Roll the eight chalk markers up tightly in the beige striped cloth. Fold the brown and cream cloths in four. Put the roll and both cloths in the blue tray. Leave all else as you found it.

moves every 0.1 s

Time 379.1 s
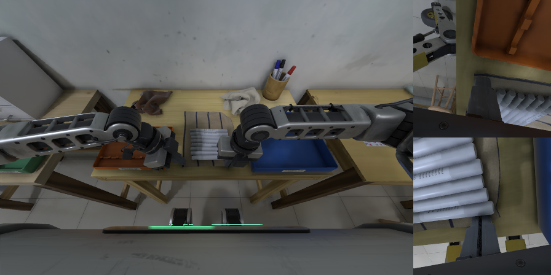C556 R517608296485599500599515499002e597550291 L480606297544590499505499600000e387552276 E500556

R500500500500500505500 L502500500506516505500
R500500500500500505500 L503500499506517506500
R500499500500500505500 L504501499506517506500
R500499500500500505500 L504501499506516506500
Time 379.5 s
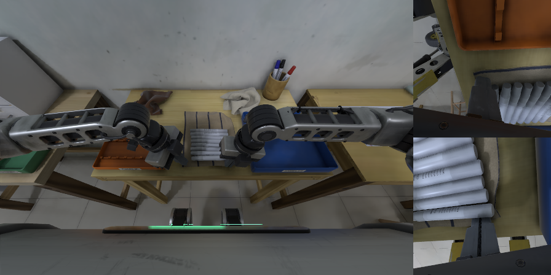C556 R517608296479598500598521499002e601550288 L481606297537593497526492596000e391552282 E500556

R500500500500500504500 L504501499506516505500e511496514
R500500500500500504500e507498495 L504500500506516505500
R499500500500500505500e507497495 L504500500506516506500
R500500500500500505500 L504500499506517506500
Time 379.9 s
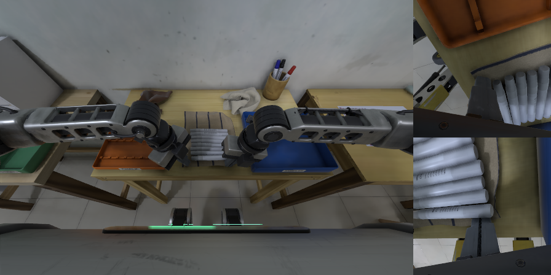C556 R517608296472596500596528499002e604550286 L483606296528596498552487585000e397550287 E500556

R500500499500500505500 L504501499506517506500
R500500500500500505500 L503501500505516505500
R500500500500500504500 L502501500504517505500
R500500500500500504500 L501501499503517504500
